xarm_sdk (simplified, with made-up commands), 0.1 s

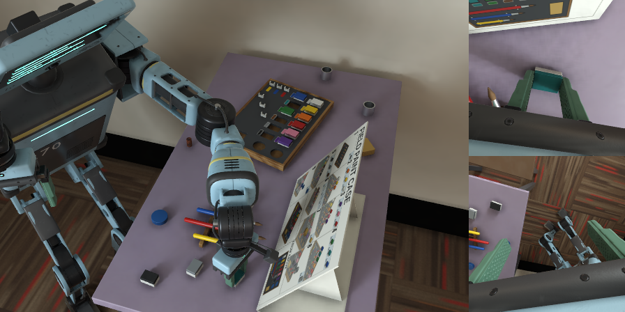R 404 -201 325, 0 0 -100, -52 -85 0, 110. L 661 120 22, -1 1 -100, 18 -98 -1, 37. Base. Camera 1124 -297 1060, -52 47 -71, 68 74 -1
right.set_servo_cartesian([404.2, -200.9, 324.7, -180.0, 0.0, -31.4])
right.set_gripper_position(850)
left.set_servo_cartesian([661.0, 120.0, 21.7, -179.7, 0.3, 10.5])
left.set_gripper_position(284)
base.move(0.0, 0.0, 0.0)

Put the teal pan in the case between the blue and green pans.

right.set_servo_cartesian([404.4, -200.6, 324.7, -180.0, 0.0, -31.4])
left.set_servo_cartesian([661.0, 120.0, 36.7, -179.7, 0.3, 10.5])
left.set_gripper_position(0)
